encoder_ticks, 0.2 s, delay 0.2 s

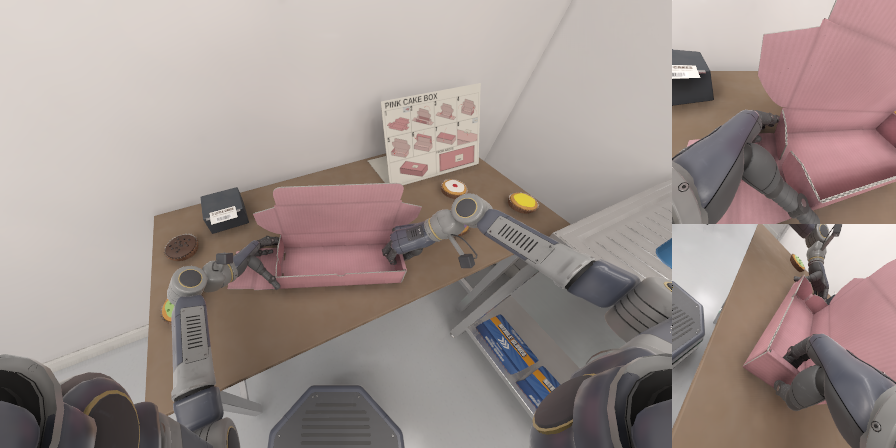R joints 56 69 -98 80 109 -60 -82, 474 -174 35, 12 6 -99, -6 100 5, 5, tips 15 36 122, 23 56 123, 6 56 122, -10 43 55, -22 42 51. L joints 25 1 -3 94 57 -69 -8, 473 157 29, 9 -78 -62, -100 -9 -3, 96, tips 24 35 110, 22 -118 119, 4 -121 122, -14 -123 115, -23 -95 107. Torso joints 573. Base. Head 0 50. Camera 104 -1 630, 64 0 -77, 0 -100 0
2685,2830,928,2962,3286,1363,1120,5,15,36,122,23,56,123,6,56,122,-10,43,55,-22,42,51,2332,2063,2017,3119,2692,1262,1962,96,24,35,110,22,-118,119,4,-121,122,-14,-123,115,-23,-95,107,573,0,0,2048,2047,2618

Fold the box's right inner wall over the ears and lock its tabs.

2672,2814,919,2938,3284,1364,1109,0,16,43,120,23,58,123,6,58,123,-10,43,57,-21,42,51,2330,2067,2014,3110,2686,1255,1972,96,25,36,109,24,-115,120,4,-121,122,-14,-123,114,-31,-94,108,572,0,0,2048,2049,2618
